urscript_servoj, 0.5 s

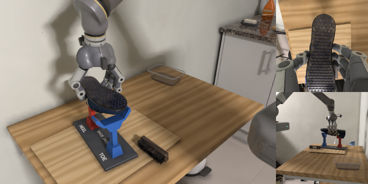R joints -44 35 -16 95 -9 50 110, 598 304 199, 17 -1 -98, -8 -100 0, 67, tips 0 -50 176, 30 38 178, 0 40 178, -30 48 178. Torso joints 782. Base. Camera -43 613 588, 70 -52 -49, -60 -80 -1
servoj([-0.7690, 0.6047, -0.2781, 1.6625, -0.1511, 0.8739, 1.9166])
rq_move(143)
set_thumb([0.000, -0.050, 0.176])
set_index([0.030, 0.038, 0.178])
set_middle([0.000, 0.040, 0.178])
set_ring([-0.030, 0.048, 0.178])
set_torso([0.782])
set_base([0.000, 0.000, 0.0000])

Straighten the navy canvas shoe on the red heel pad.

servoj([-0.8399, 0.5918, -0.3225, 1.7525, -0.1583, 0.7101, 2.0366])
rq_move(168)
set_thumb([0.000, -0.023, 0.171])
set_index([0.030, 0.024, 0.175])
set_middle([0.000, 0.026, 0.176])
set_ring([-0.030, 0.033, 0.177])
set_base([0.000, 0.000, -0.0001])
